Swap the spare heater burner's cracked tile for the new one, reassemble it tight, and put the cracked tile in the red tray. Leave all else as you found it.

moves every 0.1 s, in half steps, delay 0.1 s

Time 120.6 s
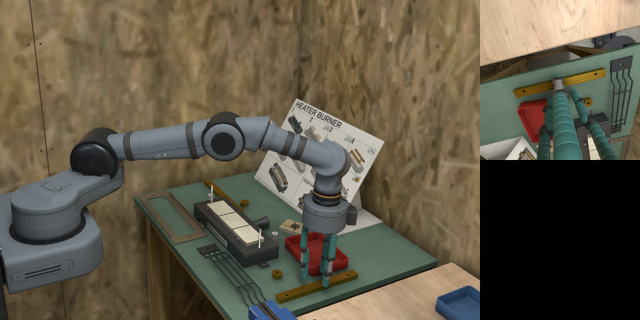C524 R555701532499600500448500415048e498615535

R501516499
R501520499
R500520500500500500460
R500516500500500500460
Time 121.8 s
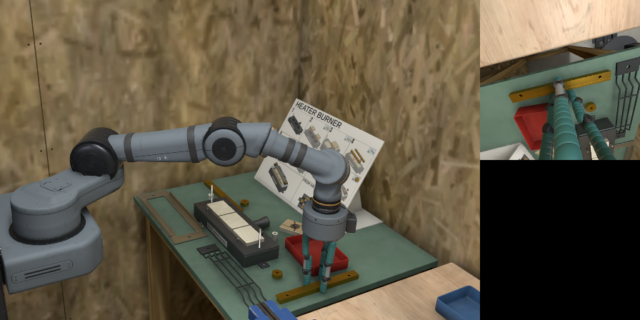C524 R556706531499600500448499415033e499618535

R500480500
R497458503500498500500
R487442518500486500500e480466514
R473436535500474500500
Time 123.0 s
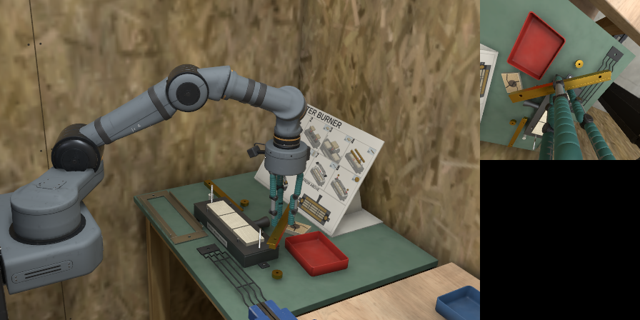C524 R533678562500600500525500403034e476594553

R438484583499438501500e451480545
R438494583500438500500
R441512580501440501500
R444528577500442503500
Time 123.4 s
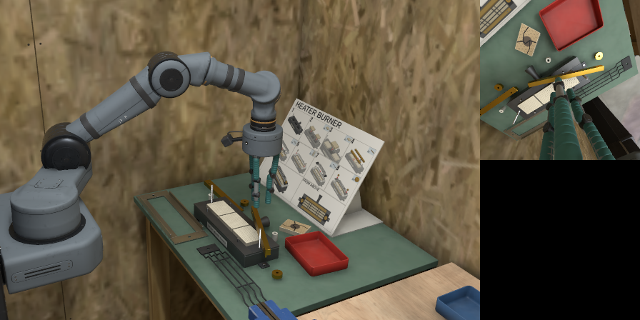C524 R519676579500600499566499425025e465589562

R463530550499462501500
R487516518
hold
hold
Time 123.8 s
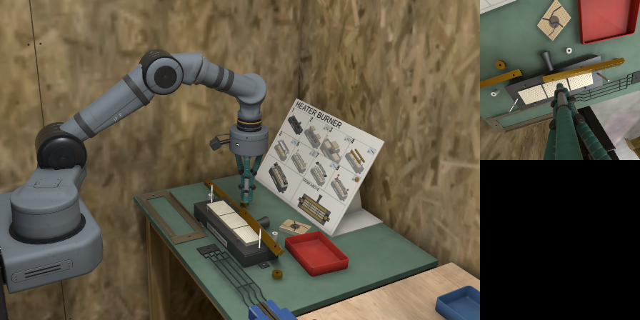C524 R513680588500600499581499442002e460589568

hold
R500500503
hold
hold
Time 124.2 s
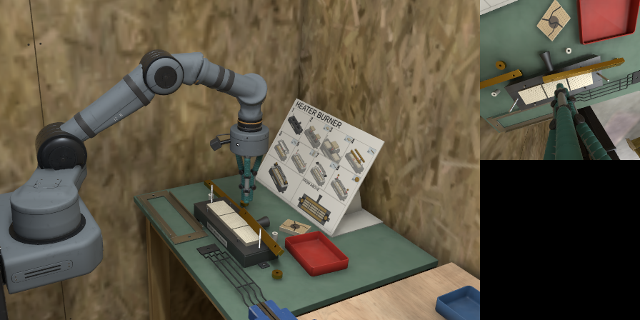C524 R513680588500600499581500441002e460590568

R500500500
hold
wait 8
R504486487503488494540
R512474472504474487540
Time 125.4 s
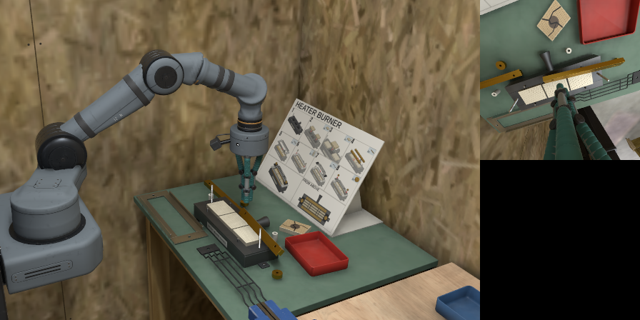C524 R513680588500600499582500442002e460590568

R519472445507456476540
R528478425506438466540
R534486414503428458500
R534494414498426455500
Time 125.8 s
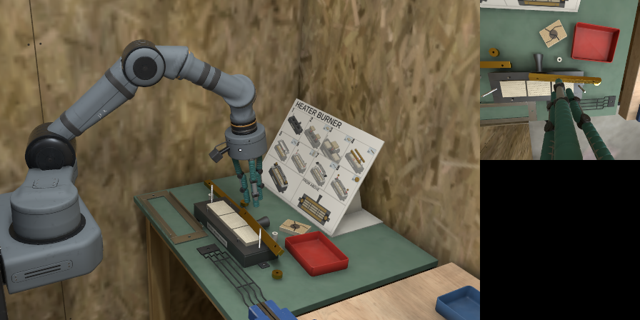C524 R518675575519598508596484475028e451582559

R534502417492430455500e453496434
R531506425491438456500e461516434
R525516439489452463500e475522446
R519526451489466472500e489526457
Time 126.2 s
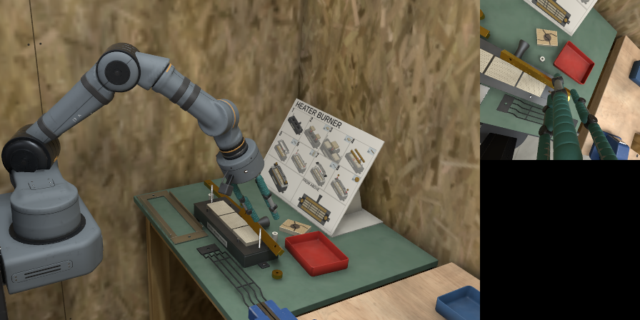C524 R525676559543588521585453522048e442581544

R512540472492480483500e502530473
R506552489e511530489
R501550499e514528497
R501542501e510524499
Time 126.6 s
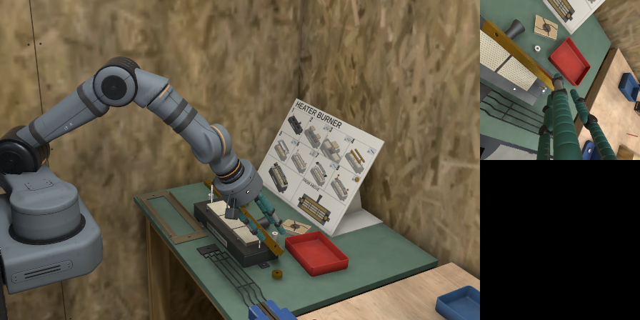C524 R527685553549584523577446535048e442587538

R501524501e507518499
Re500506500
R499500501
hold
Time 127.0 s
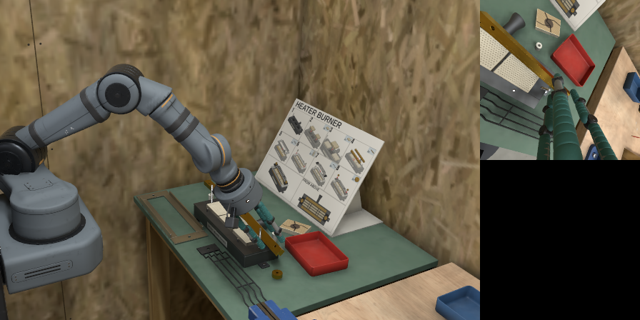C524 R527689553549584522577446535048e443591537

hold
R504506501
R507514504501500499500
R508518506500500497500
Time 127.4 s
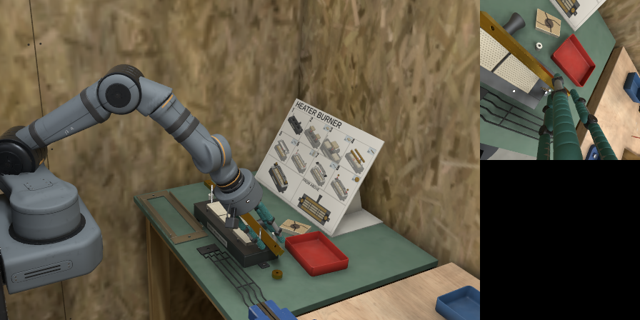C524 R528690554549584522577446535048e444591537

R506516506499500499460
R503512503500500500460
R503506500501500499460
R500502500501500499460
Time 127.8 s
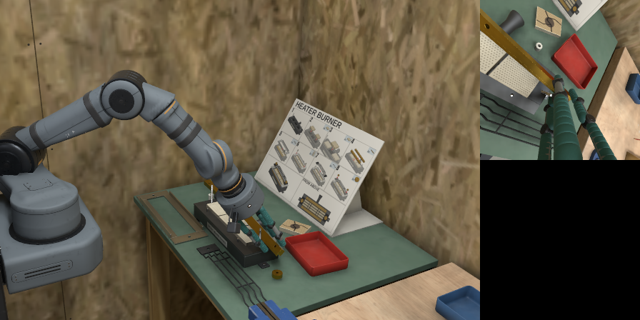C524 R529693555550584522576445535037e445594538

R500500500
hold
hold
hold
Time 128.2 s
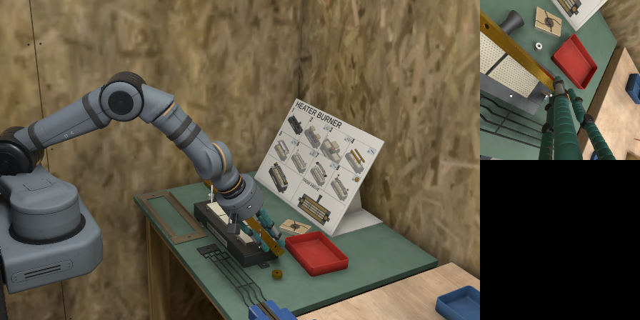C524 R529693555550583523576445534034e445595537

hold
hold
R500478500
R499454504497500503500
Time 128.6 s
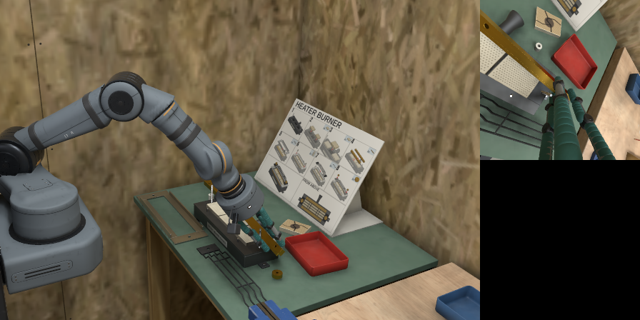C524 R529693555550583523576445535034e445595537

R494438511494500514500
R493432515488500528500
R494446517485498537500
R494466517484498541500
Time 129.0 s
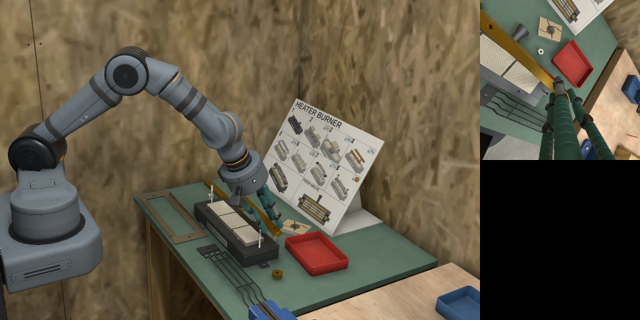C524 R528679558539590517582457539033e447583543

R491480520484500538500
R490488521487500532500
R491498525490498527500
R494504525491498523500
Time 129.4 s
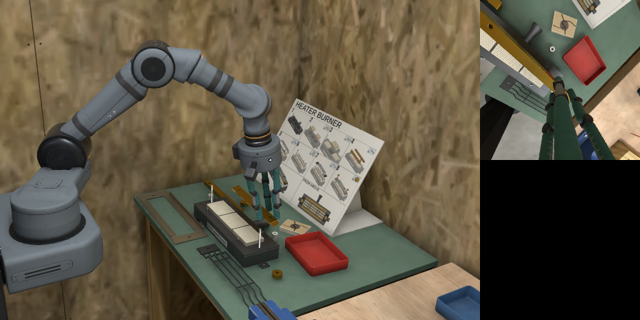C524 R526676562514599507589484543033e459580551

R494508525493498518500
R493510527497498514500
R491514528498498510500
R493518527498498507500
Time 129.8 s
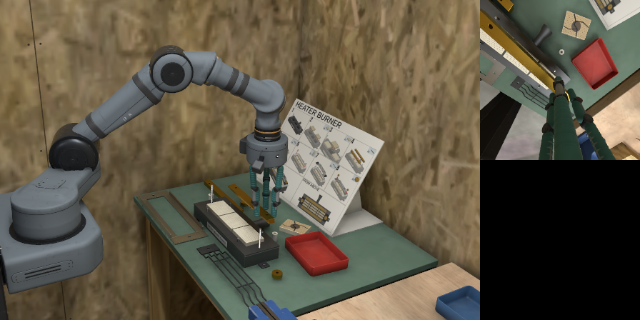C524 R524678568501600501589498545033e467584556

R494522528499498504500
R495526527500496503500
R495530527
R495534524501498501500
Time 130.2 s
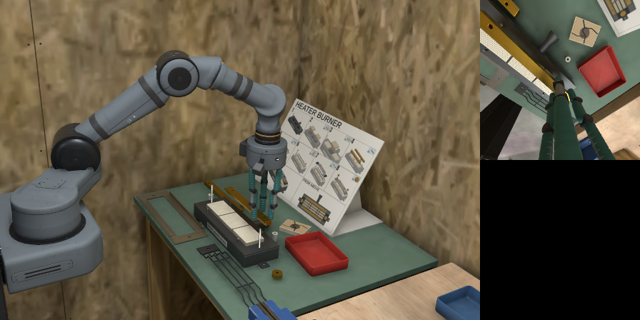C524 R523683573498600500588502547033e470588559

R497538517e506530511
R498536510e504526507
R499524504
hold
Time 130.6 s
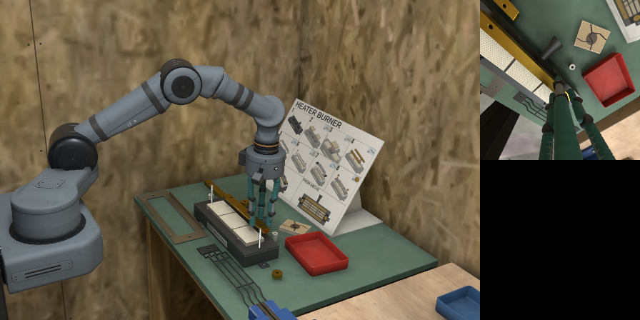C524 R522691577498600500588502547033e471593562

hold
hold
hold
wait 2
R500500500501498501500
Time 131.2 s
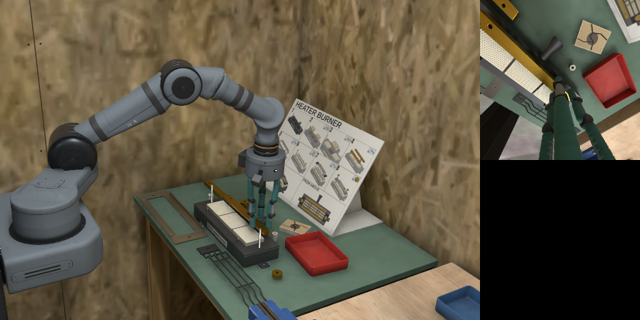C524 R522691577498600500588502548033e471593562

R503500500503498500500
R503500500504498501500
R501500499504498501500
hold
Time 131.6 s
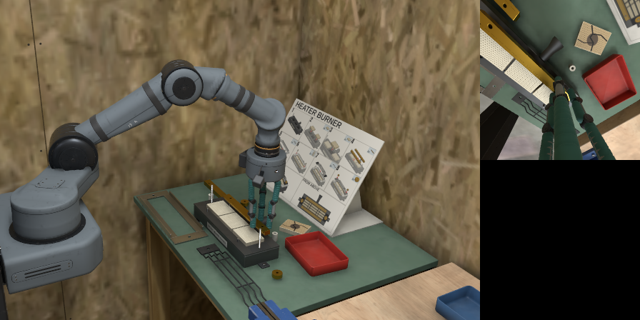C524 R523692577497600502587502549033e472594562

R501500499503500500500
R500498500
hold
hold
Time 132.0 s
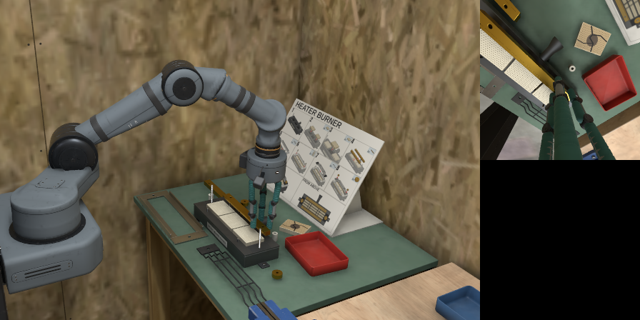C524 R523692577497600503587501549033e472594561

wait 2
R499500499
R499502499
R499504499
R500506500
R500506500
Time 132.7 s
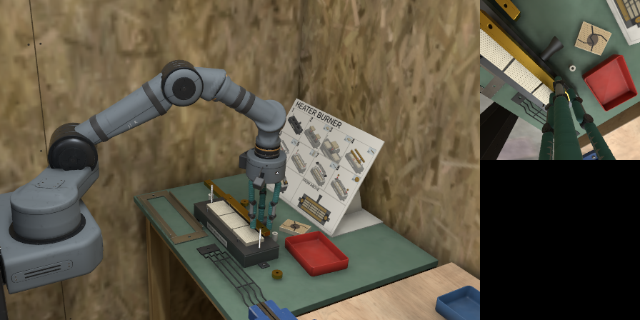C524 R523692576497600503587501549033e472594561

R500506500
R500506500
R500508500
hold
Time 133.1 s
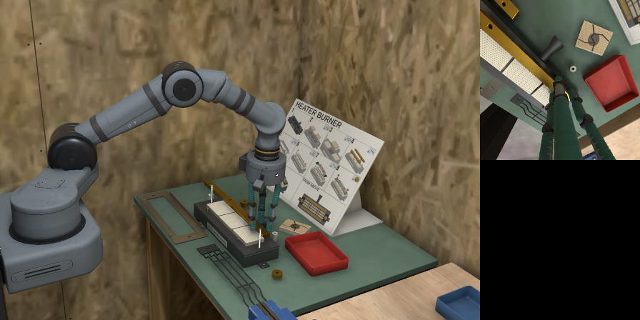C524 R523694576497600503587501549033e472594561

hold
hold
hold
hold
R500504503493500515500
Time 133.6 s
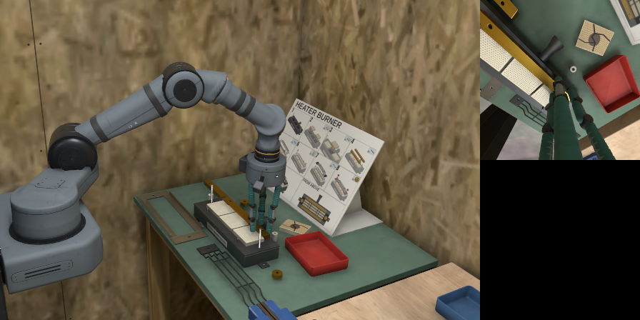C524 R523694576497600503587501549033e473595561

R501506501486500525514
R503508503490500521500
hold
hold
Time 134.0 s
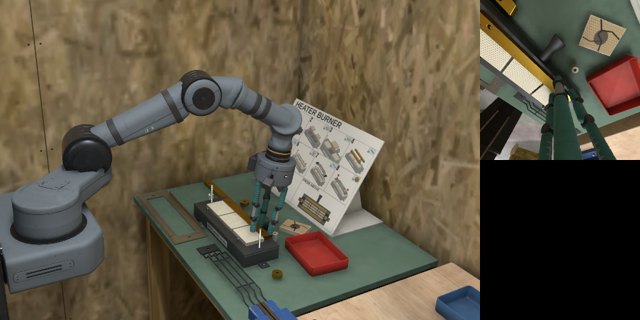C524 R523696577484599495586516548041e481600563

hold
hold
R503498500500500497500
R499480501507502485500
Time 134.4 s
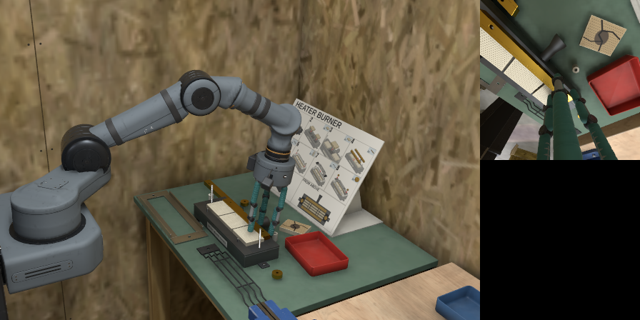C524 R523695577485599496586515549047e482600563

R491460508513504476500
R480456531509514480500
R472466558502526493500
R469482580497536500500
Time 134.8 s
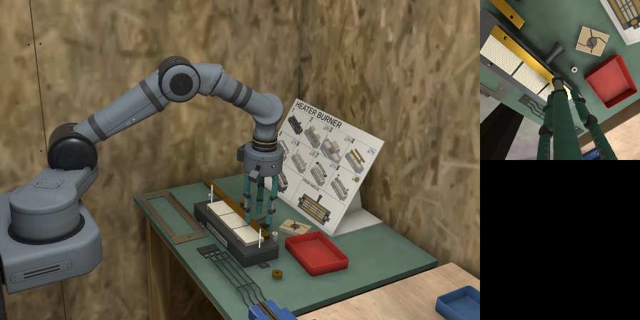C524 R520688581498600504591501542047e471592562

R466490591497542500500e468510551
R458494597497544500500e467516555
R456496596499544499500e468518553
R461502594500542500500
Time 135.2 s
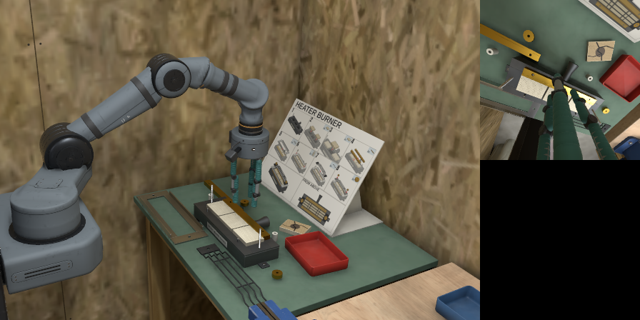C524 R512686601499600502599501513047e463593572

R462508596500542500500
R459512596499544501500
R461516594500544500500
R461522594500544500500
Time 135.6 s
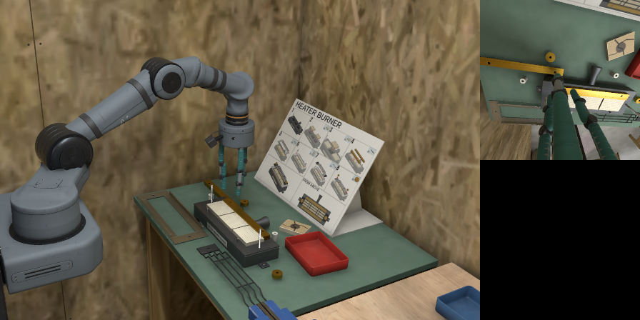C524 R503688621499600500598501480047e459598584

R464530589500540500500
R469540577500534500500e494556548
R477546562500528500500e497560540
R485544537501518501500
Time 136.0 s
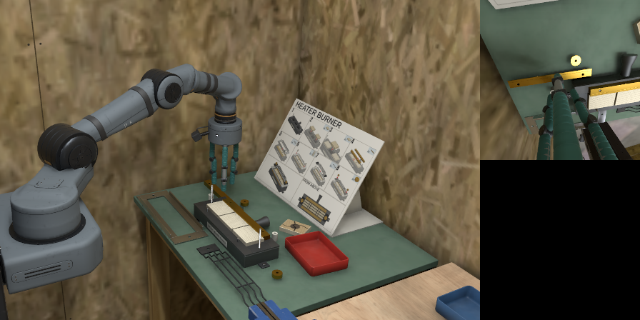C524 R495695639499600499589500454047e456608596

R496536516
R503520503
hold
R500500500501500499500
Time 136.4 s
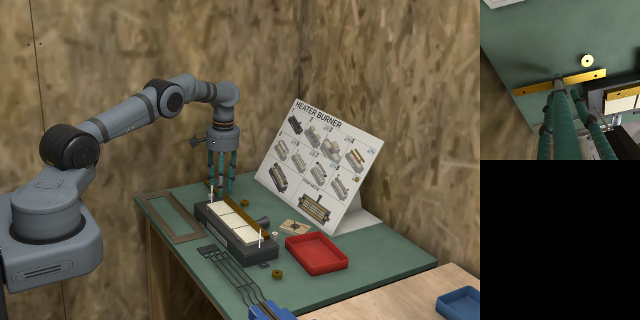C524 R494701642498600499586501449047e457615599

hold
hold
hold
R501508501
R501514501
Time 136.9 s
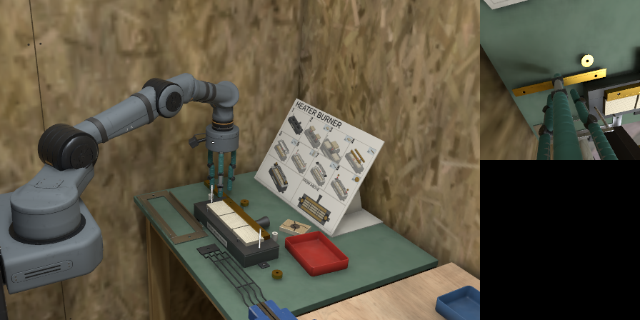C524 R494701642499600500586501449047e456615599

R501520501
R501520501500500500460
R500514503500500500460
R499508501500500500460
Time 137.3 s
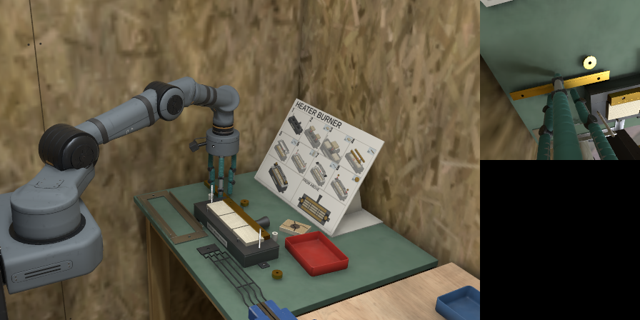C524 R494705642499600499586501449047e457617599

R500504500500500500460
R500502500500502500465
hold
R500502500500500500500
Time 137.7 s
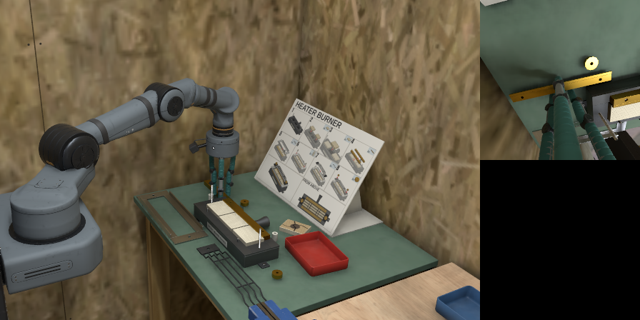C524 R494706642499600499586501448034e457618599

hold
hold
hold
R499480499
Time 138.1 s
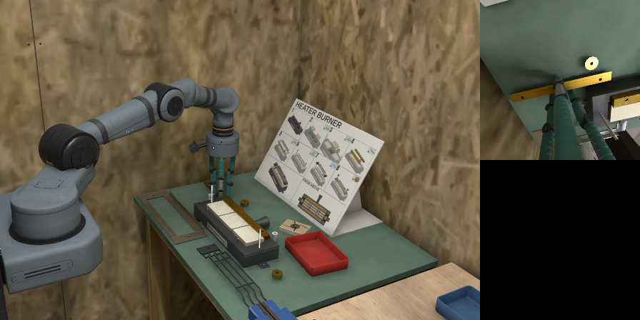C524 R494706642499600499586501448033e457618599

R500458497
R500430489
R500414475
R501414452e485432467
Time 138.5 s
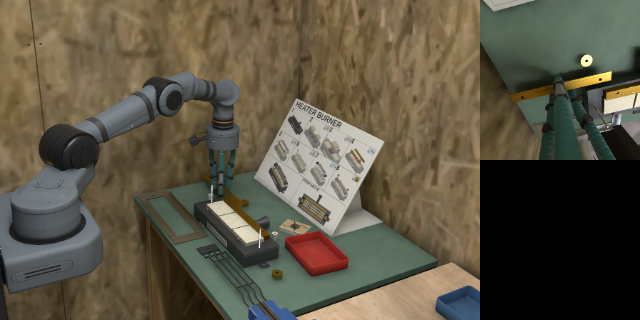C524 R494698641499600500586501449033e456612598

R501424429e478434454
R503438414
R503448405
R503464400
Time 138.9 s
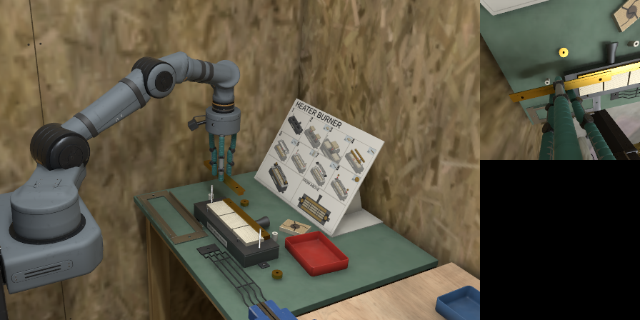C524 R495681628499600501586501449033e451597589

R501474395
R500486394
R503496394497498500500
R503514397e489486449
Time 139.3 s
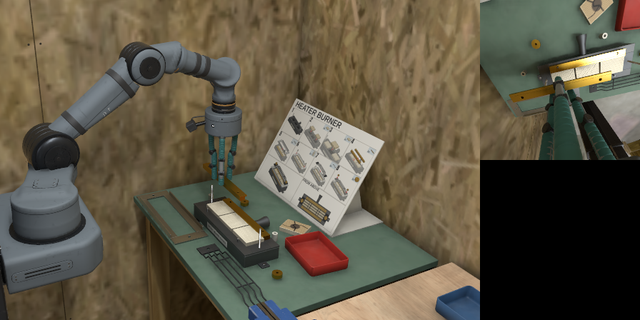C524 R495675606499600501586501449033e447586575

R503532402
R502548422
R502558448
R502554473
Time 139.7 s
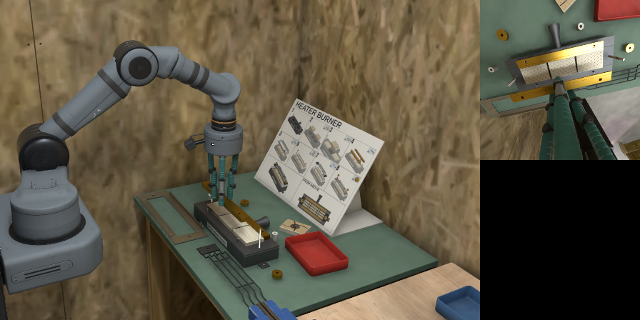C524 R496682587499600500586501449033e446585565

R500540492
R501520499
hold
hold
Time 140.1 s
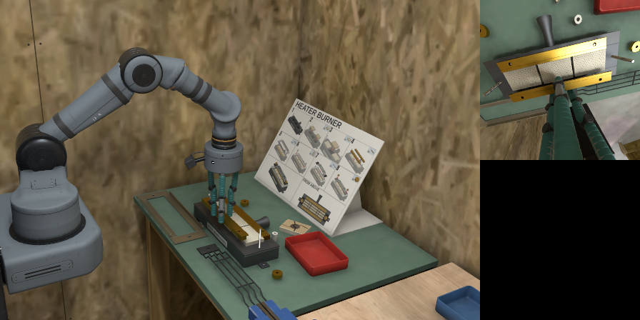C524 R496691583499600499586501449033e448588565

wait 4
R497500500
R496504501
R496506501
R496508501
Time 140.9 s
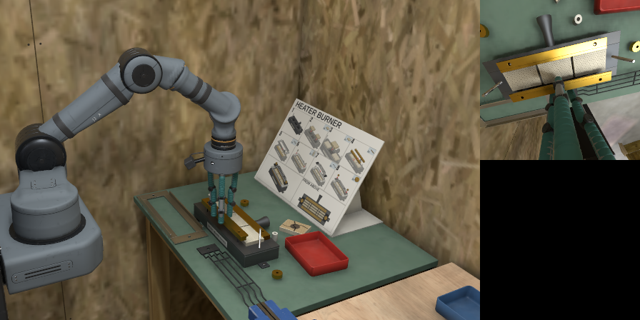C524 R496691583499600500586501449033e448588565

R499508501501502499500
R500510500
R500510500
R500510500
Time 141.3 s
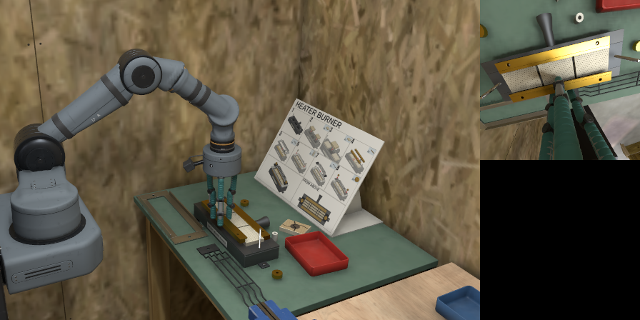C524 R495693583500600500586500449033e448589565

R500506500
hold
hold
hold
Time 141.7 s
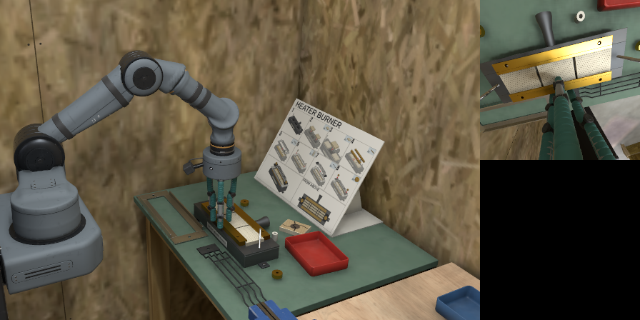C524 R495695583500600500586500449033e448590565

hold
R499502499504500490500
R499504499510500482514
R497502497509500483500
hold
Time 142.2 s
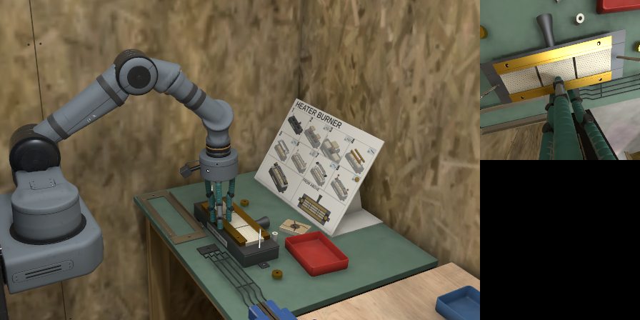C524 R495695583506600504586497449033e444588563

hold
hold
hold
R499496501500500503500
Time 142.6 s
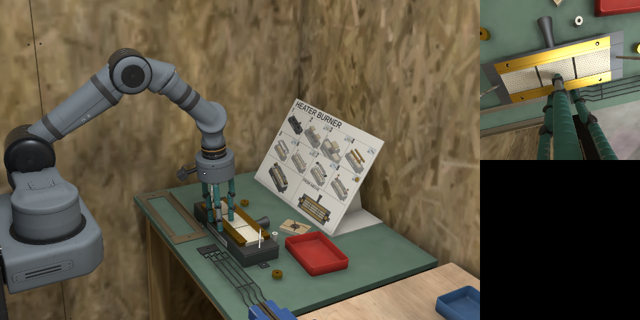C524 R495696583509599505586495449047e443588562

R497480506494498511500
R490464510488494520540
R467464524491484514540
R442474540497474506540e462486521
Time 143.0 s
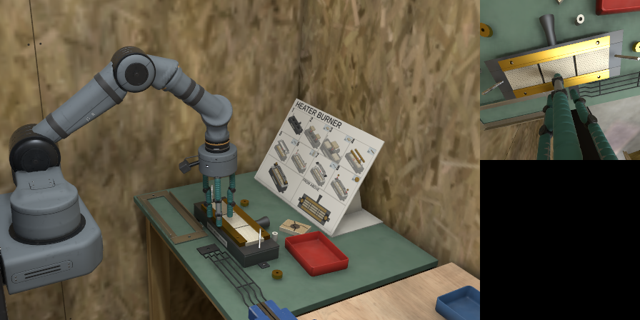C524 R494691584502600501587499450047e445587564

R416486554499464501540e440486522
R409500558500460500540e440490525
R412518561500460500540e446496528
R417532558499462501540e450506529
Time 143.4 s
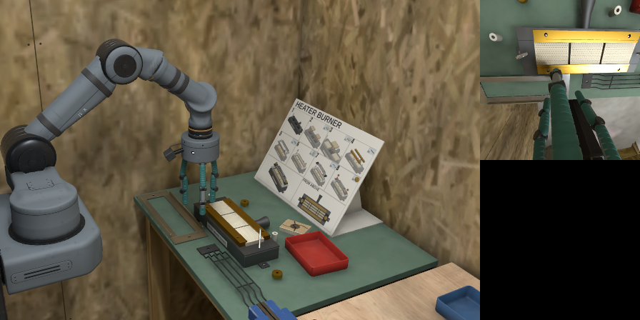C524 R479688594500600500596500473076e435584568

R429546547499468501540e474514534
R446558536501476501535e491518531
R473556521501488501500
R490542507
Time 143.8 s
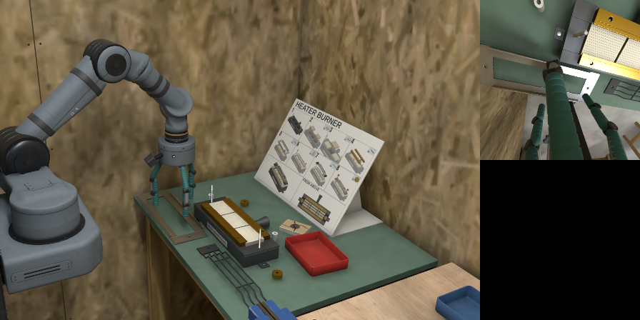C524 R463698604499600499600501497112e428586575

R499522501
hold
R501500499500498500500
hold
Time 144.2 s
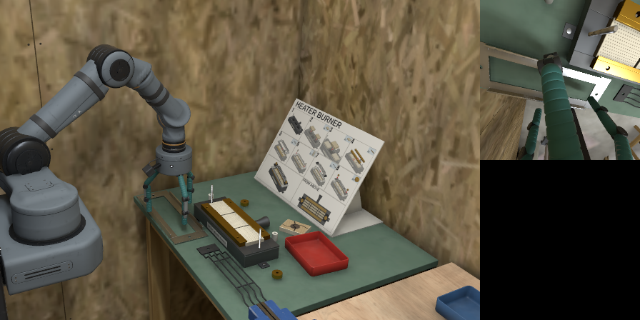C524 R462703605499600499600501498128e429589577

hold
hold
R501508501
R501518501501500499500
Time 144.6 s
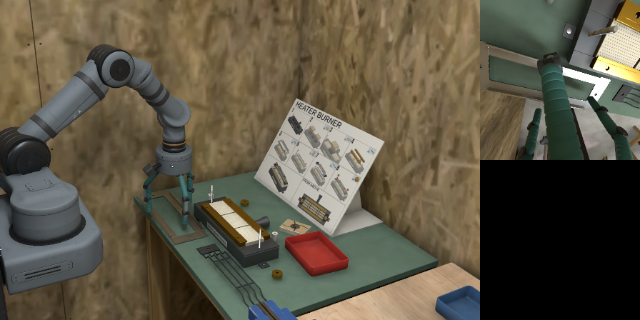C524 R462703605499600499600501499128e429589577

R500522500
R500520500500498500485e511508509
R500516500e511504509
R503510500
